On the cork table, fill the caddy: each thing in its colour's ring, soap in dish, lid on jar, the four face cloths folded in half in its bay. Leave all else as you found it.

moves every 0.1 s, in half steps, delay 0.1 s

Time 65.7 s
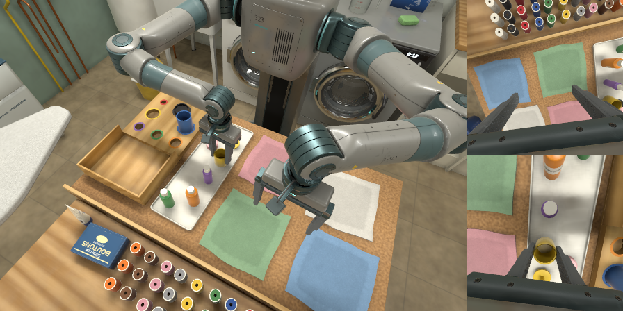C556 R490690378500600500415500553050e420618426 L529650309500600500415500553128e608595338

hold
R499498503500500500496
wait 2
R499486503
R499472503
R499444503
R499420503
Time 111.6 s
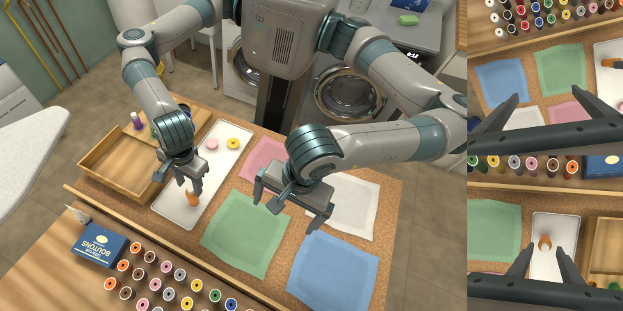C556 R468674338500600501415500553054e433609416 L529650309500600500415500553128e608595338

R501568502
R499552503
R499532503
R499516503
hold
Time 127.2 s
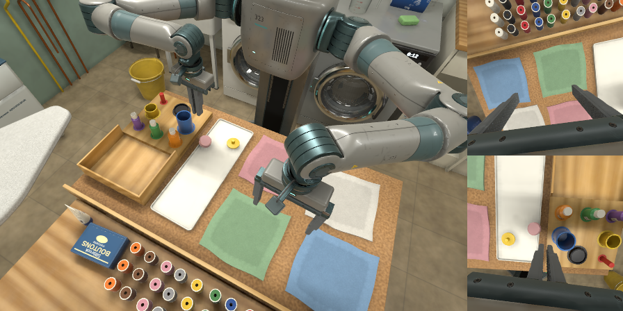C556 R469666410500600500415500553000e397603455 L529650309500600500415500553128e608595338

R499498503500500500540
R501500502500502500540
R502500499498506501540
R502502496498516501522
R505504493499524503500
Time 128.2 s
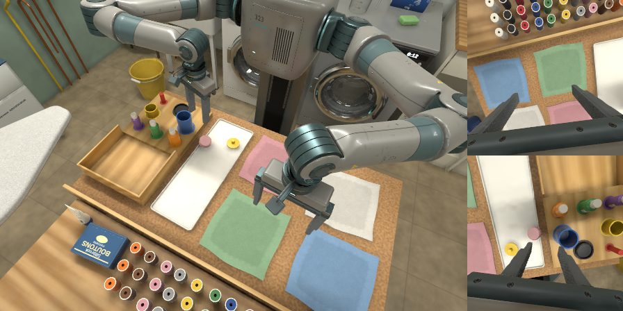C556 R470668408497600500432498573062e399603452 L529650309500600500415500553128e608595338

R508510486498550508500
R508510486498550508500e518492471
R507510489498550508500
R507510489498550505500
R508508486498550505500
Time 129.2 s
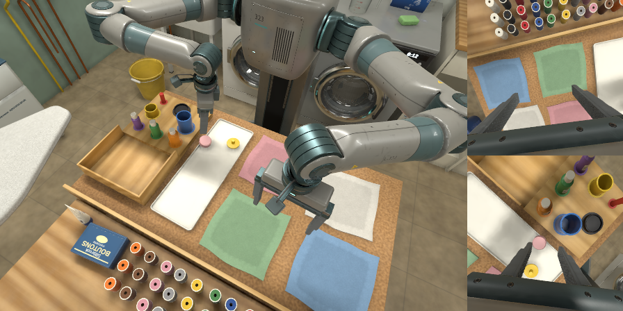C556 R473673402488599503493496600062e407602441 L529650309500600500415500553128e608595338

R507510489498550505500
R507510489498548505500
R507508489498548505500e521500477
R509508488497546506500e521498477
R509510488497546506500e520496479
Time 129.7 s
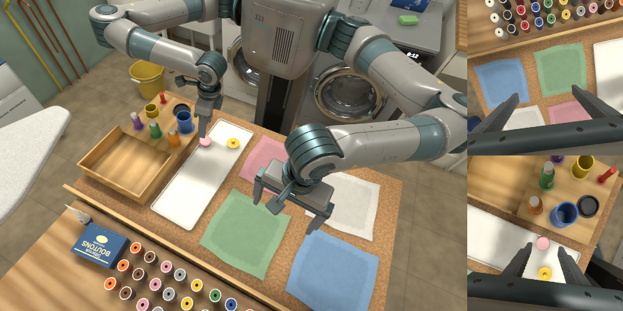C556 R475675399485599507526497596062e411602436 L529650309500600500415500553128e609595338

R506516490498540505500e517506481
R503522494500532504500
R499528498499522503500
R497536502
R494544506498506501500
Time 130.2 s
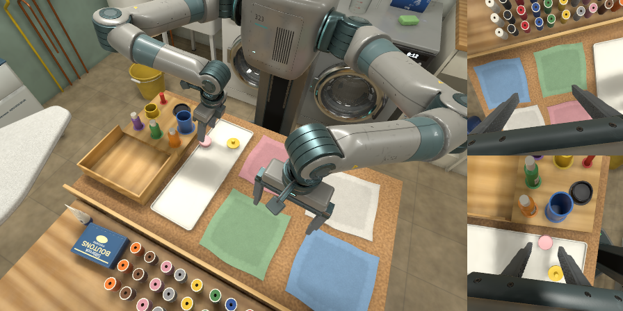C556 R476679397484598510548499588062e414603432 L529650309500600500415500553128e609595338

R492552507
R492556509
R489558509
R490556510
R491548508
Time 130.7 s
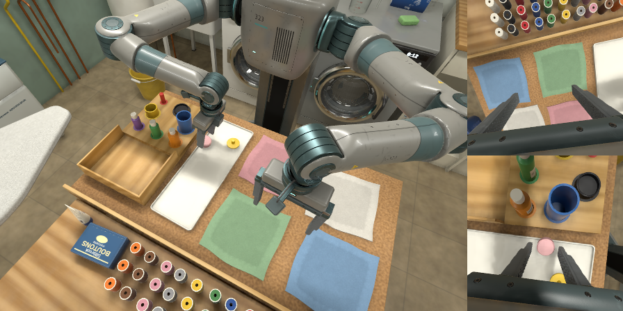C556 R474689398484598510550499587062e413610433 L529650309500600500415500553128e609595338

R494534506
R498520504
hold
hold
hold
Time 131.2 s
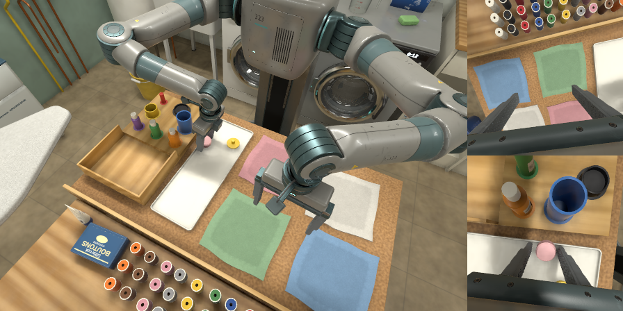C556 R474695398484598510549499587062e412614434 L529650309500600500415500553128e609595338

R499498503500500500494
hold
R499498503500500500494
hold
R499498503500500500494
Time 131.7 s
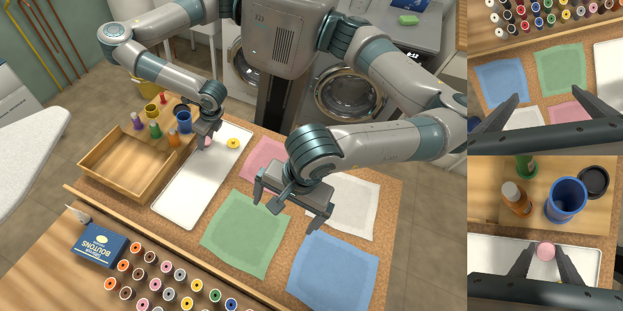C556 R473695398484598510549499587050e412614434 L529650309500600500415500553128e609595338

hold
R499498503500500500494
hold
R501498502500500500494
hold
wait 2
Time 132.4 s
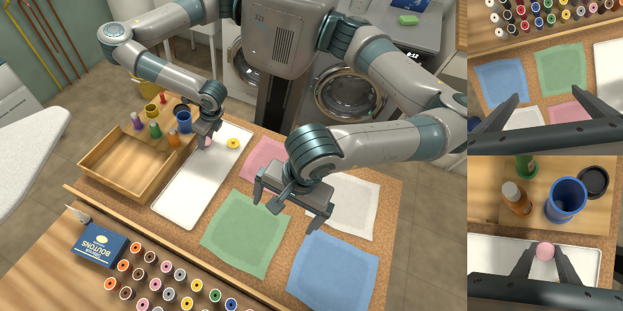C556 R474695398484598510549499587045e412614433 L529650309500600500415500553128e609595338

R501496502498500497500
R501494502495500496500
R503490501493500492500
R503488501492500491500
R504488500493502488500
R504488500493500488500
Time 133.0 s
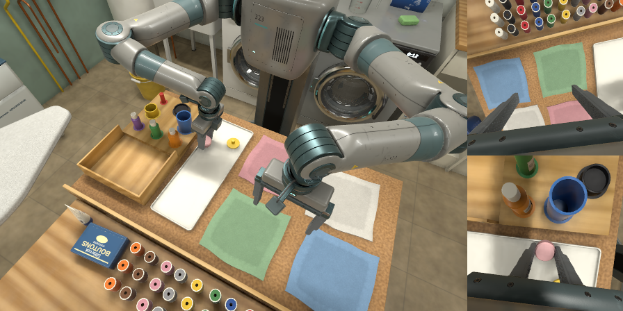C556 R474694398487599508549500587045e411614435 L529650309500600500415500553128e609595338

R504488500493500488500
R504486500494500490500
R504486500494500490500
R504486500494500490500
R504488500494500490500
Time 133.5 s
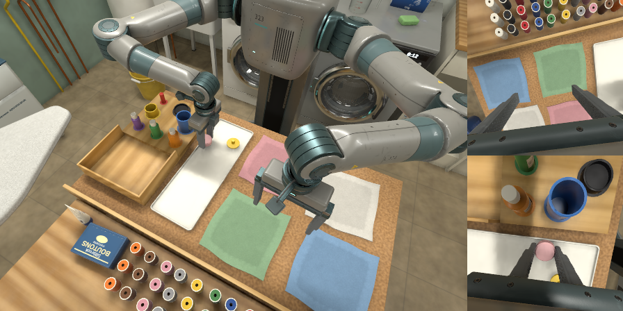C556 R475692398494600504550500587045e407615440 L529650309500600500415500553128e609595338

R503490501492500491500
R503492501
hold
hold
hold
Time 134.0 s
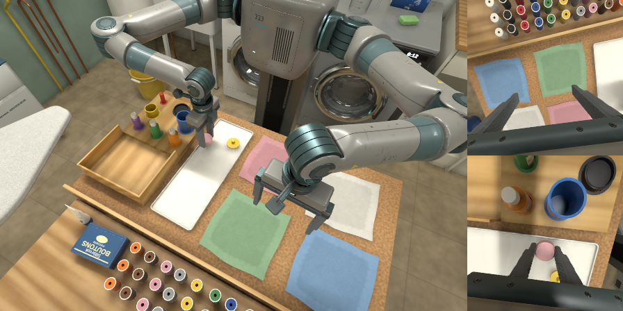C556 R476690397500600500550500587045e405615443 L529650309500600500415500553128e609595338

R503488510
R506478522
R511470540e493478508 Le496502500
R516468560e488476516
R517476578
R516484590
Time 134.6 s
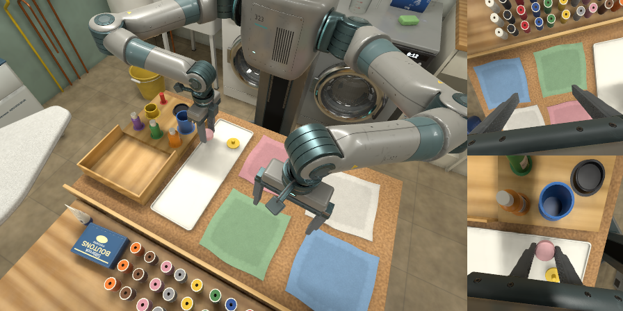C556 R477687402500600499550501587045e404612444 L529650309500600500415500553128e609595338

R510492595
R503496595
R489498591
R475500585
R454500577
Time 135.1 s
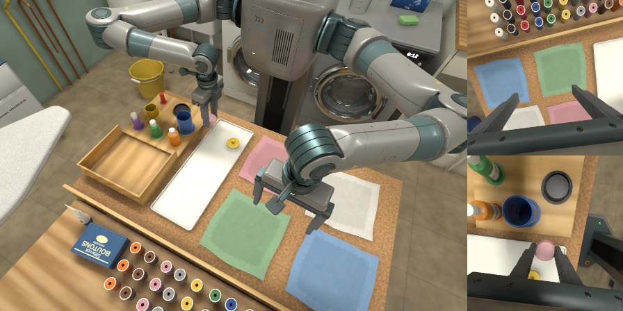C556 R478685419500600499550501587045e400611450 L529650309500600500415500553128e608595338

R438500569e452500598
R436500554e457496595
R453498536502500499500
hold
hold
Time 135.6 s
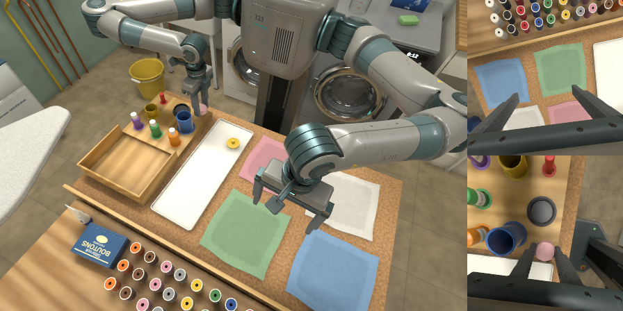C556 R468685431500600499550500587045e392611467 L529649309500600500415500553128e608594338

hold
hold
hold
R490494506
R477490508
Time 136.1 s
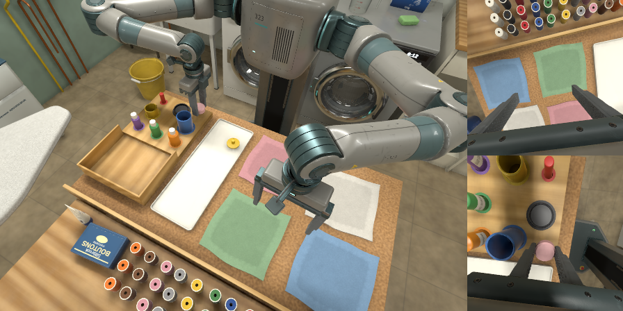C556 R467685432501600500550500587045e391611468 L529650309500600500415500553128e609594338

R459486512
R444484515
R435486519
R432492518
R432500518501500502500
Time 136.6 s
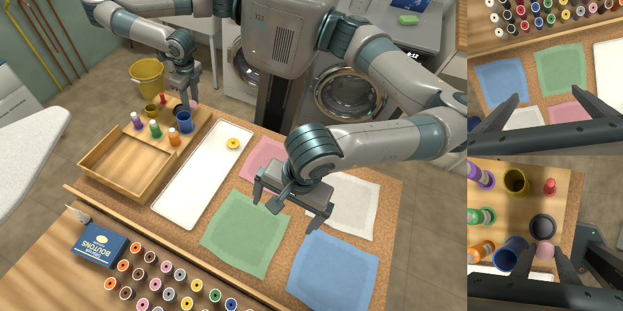C556 R458683434501600500550500587045e388610479 L529650309500600500415500553128e609594338

R438508517
R456516511
R474520508
R489516504
R497510502
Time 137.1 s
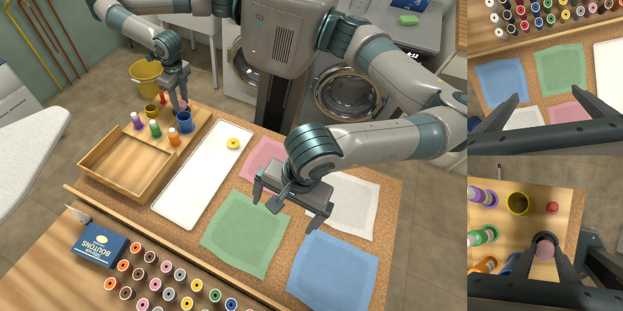C556 R449685436500600501549499587045e385612492 L529650309500600500415500553128e609594338

hold
hold
hold
R501504502
R501508502
R501508502
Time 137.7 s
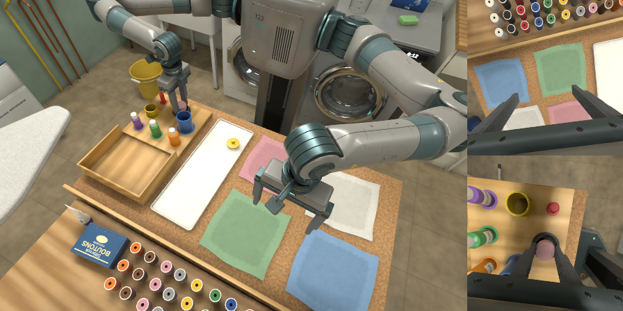C556 R448687436500600500550500587045e385613492 L529650309500600500415500553128e609594338

hold
hold
hold
R501500502500500500510
R501500502500500500509
hold
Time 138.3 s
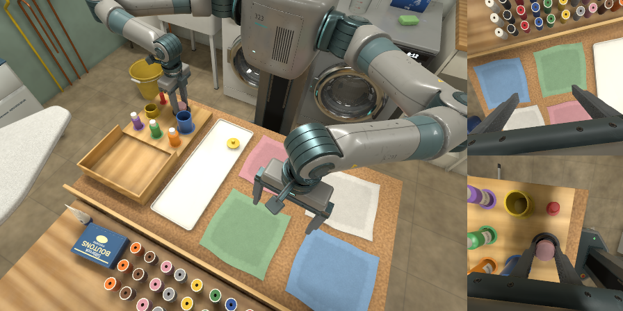C556 R448688436500600501550500587053e385614492 L529650309500600500415500553128e609594338

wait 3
R501486502
R501472502e500478500
R501442502
R503418501
R514406492
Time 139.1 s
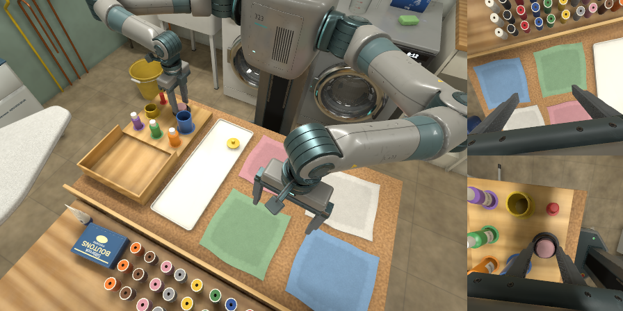C556 R448684436500600501550499587054e385611492 L529650309500600500415500553128e608595338

R530408481
R557432459500500500500e521450412
R581460440e531460377
R601482427e545472348
R612494421e555478340
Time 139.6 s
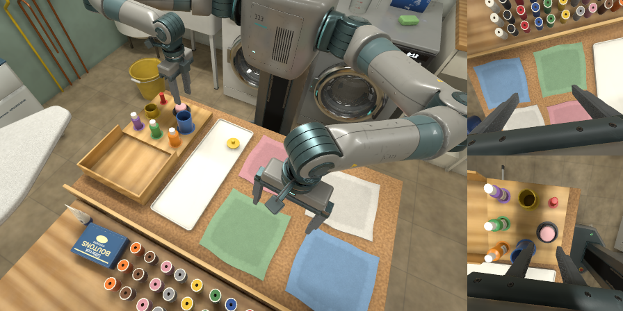C556 R455669431500600500550500587054e388601482 L529650309500600500415500553128e608595338

R615496419
R615498419
R615498419
R615498419
R615498419
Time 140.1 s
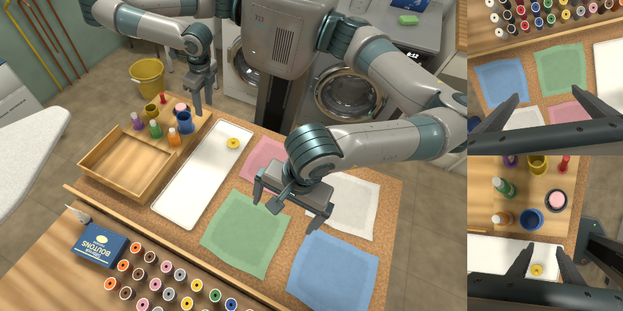C556 R476669415500600501550499587054e400597451 L529650309500600500415500553128e608595338

R612500421e592498386
R599510430e582504405
R580522446e569512427
R552540466
R529556482
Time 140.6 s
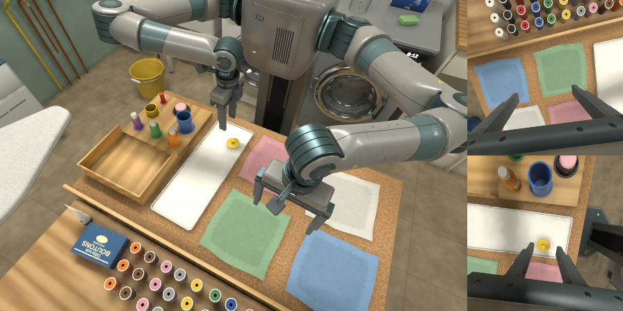C556 R497670400500600501550499587054e418597430 L529650309500600500415500553128e609595338

R511570491
R505578497
R503582501
R501580502
R500570504
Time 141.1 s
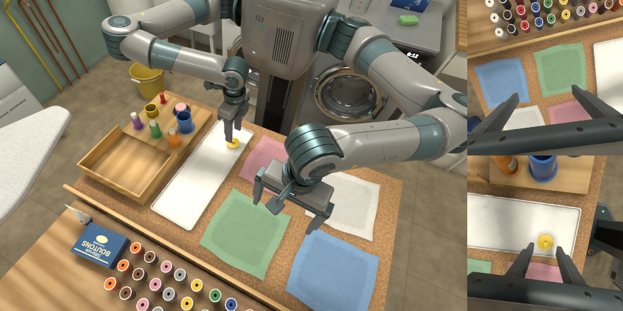C556 R501683397500600501550499587054e421606425 L529650309500600500415500553128e608595338

R500554504
R499532503
R499516503
hold
hold
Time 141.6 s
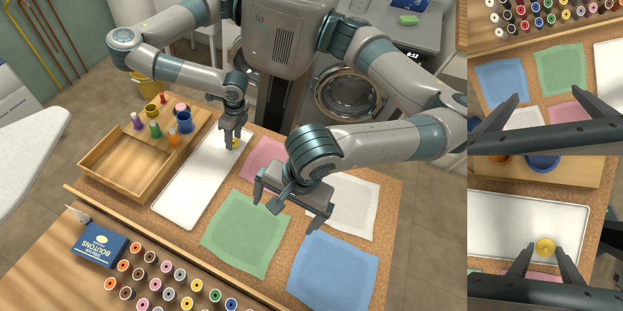C556 R501693397500600500550500587054e421614425 L529650309500600500415500553128e608595338

hold
R498496504
R498494504
hold
hold
hold
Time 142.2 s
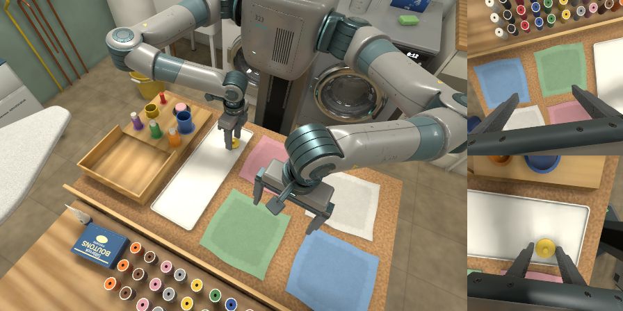C556 R500693398500600500550500587054e421613425 L529650309500600500415500553128e608595338

hold
R499498503500500500494
hold
R499498503500500500494
hold
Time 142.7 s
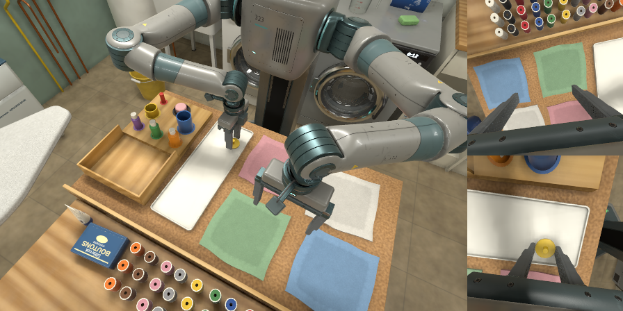C556 R500693398500600500550500587041e421613425 L529650309500600500415500553128e608595338

R499498503500500500494
hold
R501498502500500500494
hold
R501498502500500500494
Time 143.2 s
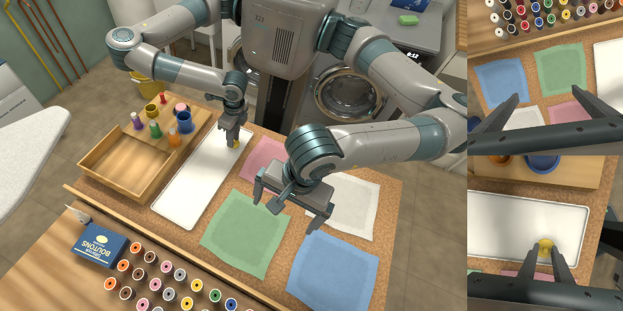C556 R500693398500600501550499587030e421613425 L529650309500600500415500553128e608595338

hold
R499498503500500500494
hold
R499498503500500500494
hold
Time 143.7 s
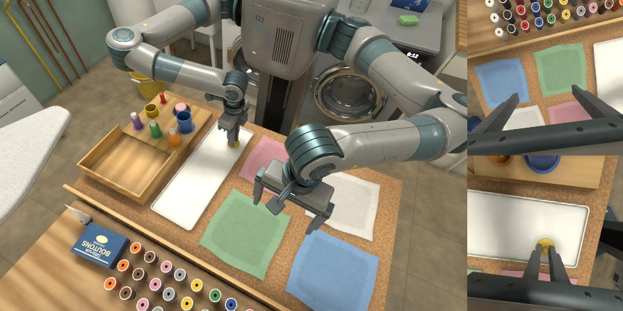C556 R500693398500600501550499587013e421613425 L529650309500600500415500553128e608595338

R499498503499500498496
hold
R499500503498500501496
hold
R499500503500500500504
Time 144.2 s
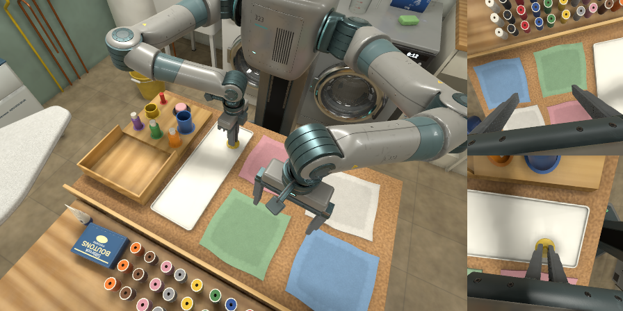C556 R500693398500600500550500587013e421613425 L529650309500600500415500553128e608595338

hold
hold
hold
R499486503
R499472503
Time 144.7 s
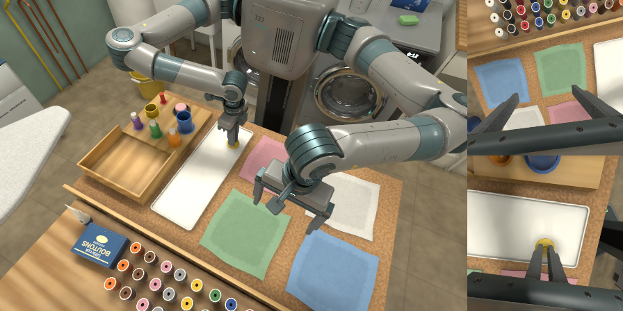C556 R500693398500600501550499587013e421613425 L529650309500600500415500553128e608595338

R501444502e501456502
R499424503e502442503
R499406503e501432506
R499398503
R494402506
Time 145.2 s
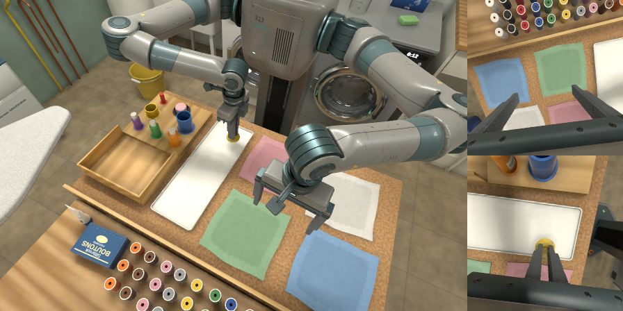C556 R500681398500600500550500587013e421606426 L529650309500600500415500553128e608595338

R483412510
R457432522
R429452533
R401472544
R383486553
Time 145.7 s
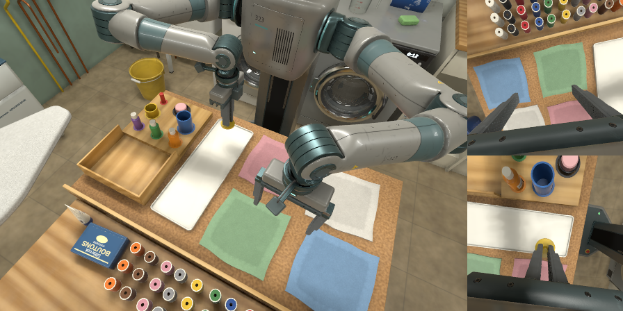C556 R494667400501600500550500587013e416596431 L529650309500600500415500553128e608595338

R374494557e410508617
R372498558e414512624
R370498559e419512633
R370500559e425516639
R369500560
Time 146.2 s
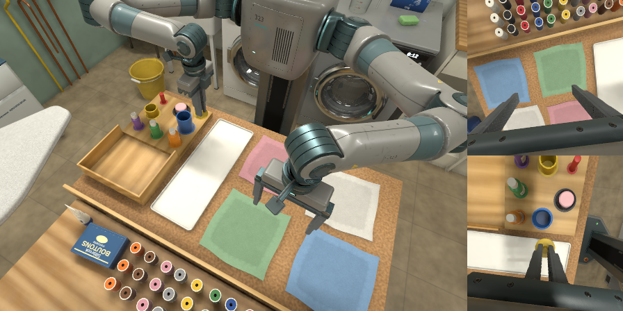C556 R469666411501600500550499587013e399597454 L529650309500600500415500553128e609595338

R369500560
R370498559
R370498559
R370498559e472516638
R372500558
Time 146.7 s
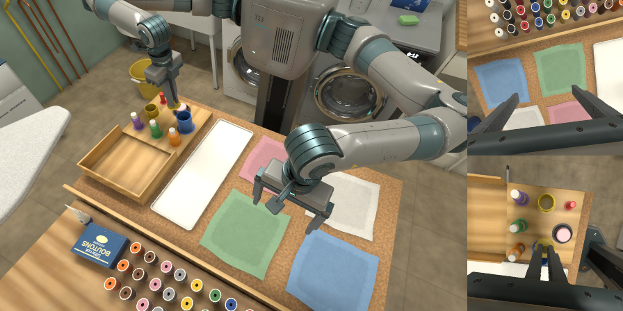C556 R444666422501600500550499587013e387601482 L529650309500600500415500553128e609595338

R380504556
R392508549
R418518537
R444528527
R468542516
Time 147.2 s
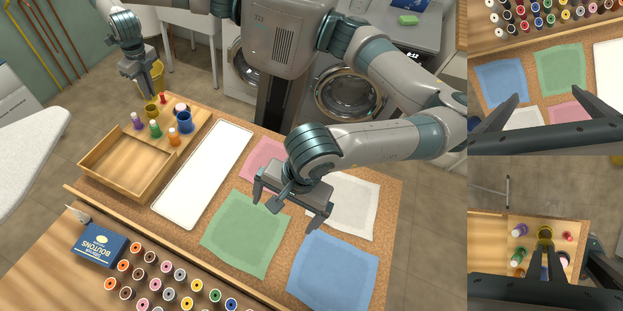C556 R422667431501600500550499587013e385605506 L529650309500600500415500553128e608595338

R484550509
R494550506
R499544503
R501528502
hold
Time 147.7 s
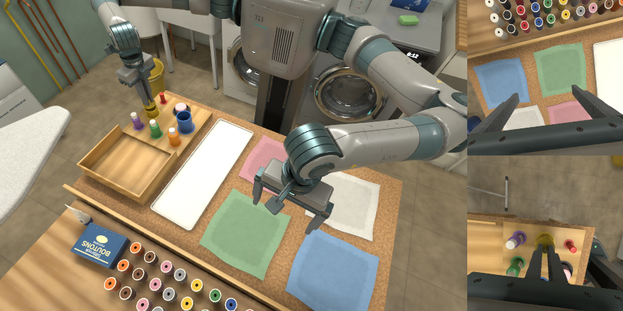C556 R419677433501600501550499587013e384609510 L529650309500600500415500553128e608595338

R501504502498500501500
hold
hold
hold
R503502501
R503506501
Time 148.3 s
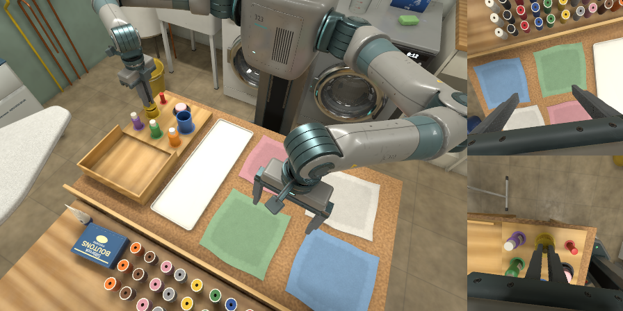C556 R419678433500600500550500587013e384610510 L529650309500600500415500553128e608595338

R503510501
R503512501
R501512502e500500496
R501512502
R500512500
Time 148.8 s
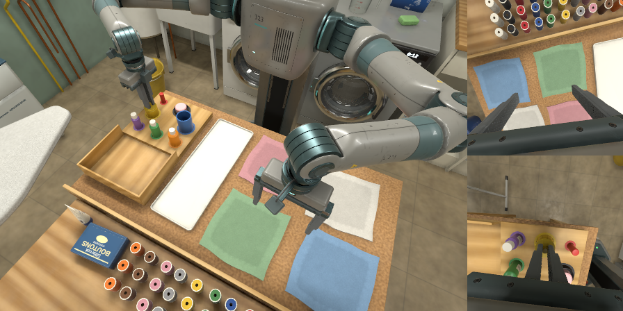C556 R419680433500600500550500587013e384611510 L529650309500600500415500553128e608595338

R501512502
hold
hold
hold
R501514502
R501516502
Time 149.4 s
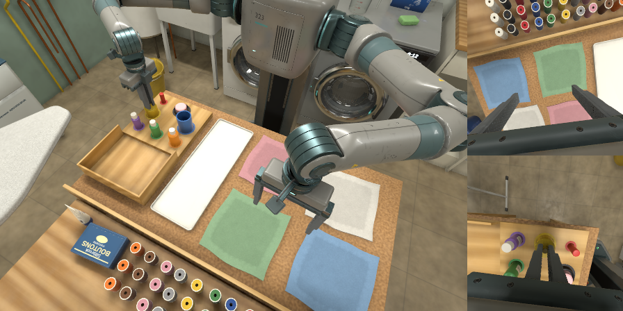C556 R419681433500600500550500587013e384611510 L529650309500600500415500553128e608594338

R501520502
R501522502
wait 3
R501512502
R501506502
R501502502
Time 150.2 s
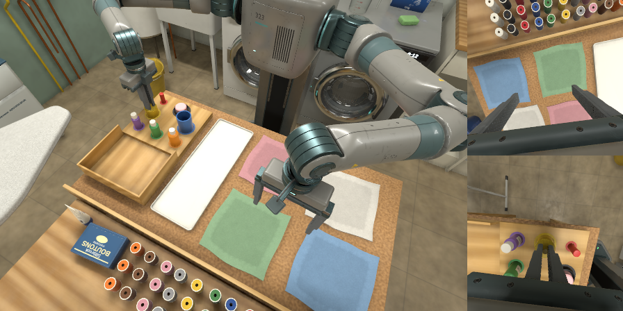C556 R419681432500600500550500587013e384611510 L529650309500600500415500553128e608594338

R501496502
R501490502
R501486502
hold
hold
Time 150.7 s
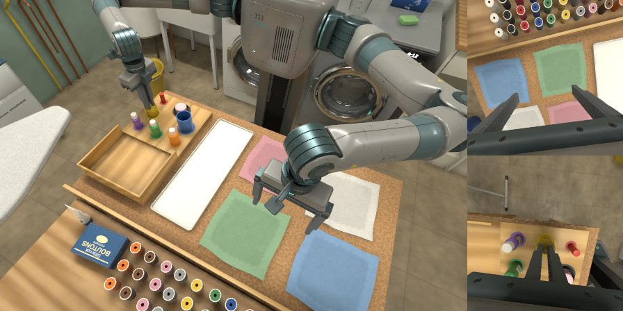C556 R419680432500600500550500587013e384611510 L529650309500600500415500553128e608594338

hold
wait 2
R501502502
R503506501
R503510501
R503512501
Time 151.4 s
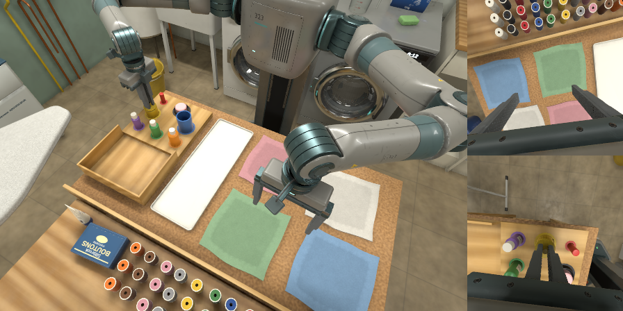C556 R419680432500600500550500587013e384611510 L529650309500600500415500553128e609594338

hold
hold
hold
R501504502500500500538
hold
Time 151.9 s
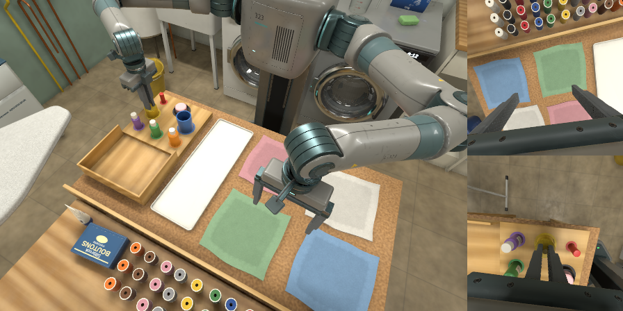C556 R419681432500600500550500587013e384611510 L529650309500600500415500553128e609594338

hold
hold
hold
hold
R501490502 L503500505500504500460
R501472502 L505502509500508500460
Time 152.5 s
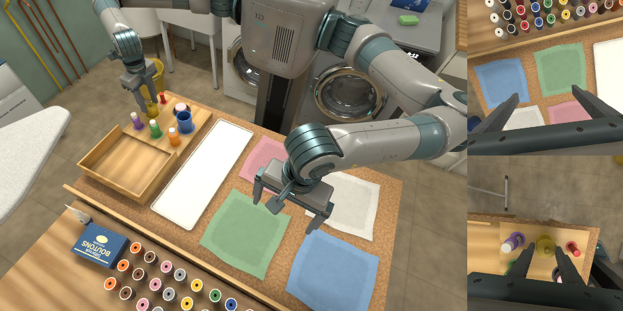C556 R419681432500600500550500587051e384611510 L529650309500600500415500553128e608594338

R501442502 L509504516500516500460
R505416502 L515506522500522500460
R523412492 L520508532500530500464
R545424482e504458450 L524512539500536500500
R572450469e504466422 L527516547500542500500
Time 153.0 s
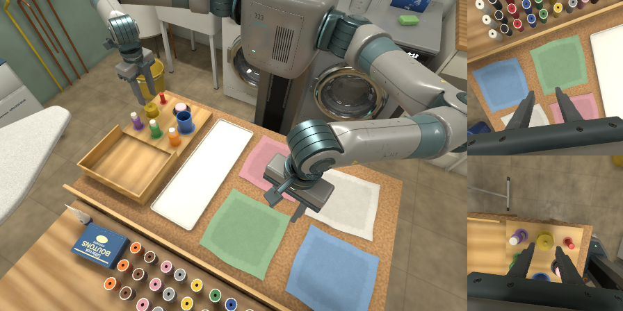C556 R421670432500600500550500587051e384608510 L531651313500600500423500564050e611595338

R591472458e507472399 L530520550500546500500
R604488453e509482389 L531522554500548500500
R610496451e516484378 L531522556500548500500
R612498450 L532522557503548501500
R612498450 L534522556503550501500
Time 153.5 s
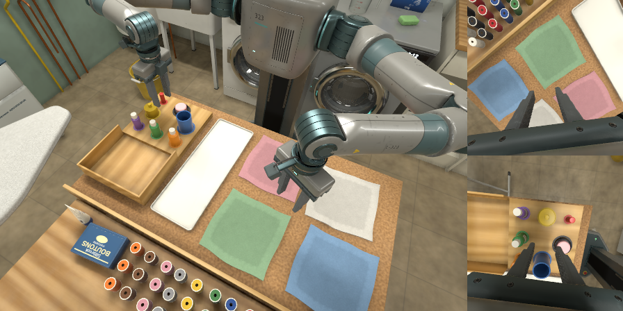C556 R438665423500600500550500587051e386602492 L536655322500600499446501584050e619598339

R614498449 L534522556502550499500
R614498449 L532522557500550500500
R612498450e548486374 L532520557500550500500
R612498450e555488374 L532520557500550500500
R612498450e560486379 L532522557502552499500
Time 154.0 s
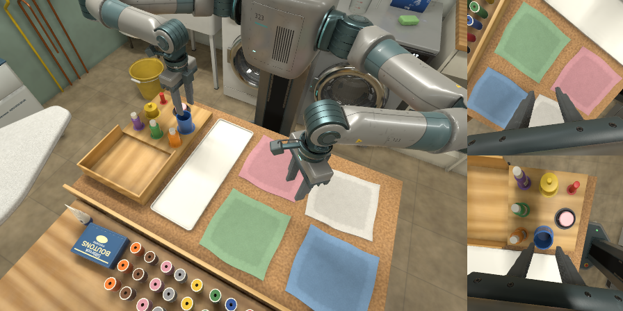C556 R460665413500600500550500587051e392599467 L543660333500600500477500597050e626601341

R612500450e565490383 L531522556502552499500
R612500450e569490387 L530522557502550499500
R610500451 L530520557500550500500
R610498451499498498500 L531520558500550500500
R612498450 L531522558500550500500
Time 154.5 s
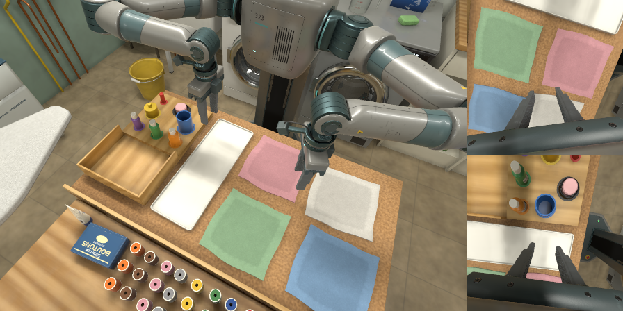C556 R482665403500600500550500587051e405596444 L549664343500600500511500599050e633604343

R612500450 L532522557502548499500e529508511
R610502451 L530524557502546499500
R606514452 L527528556502540499500
R604530453 L524536555500534500500
R599552456 L522548554500522500500
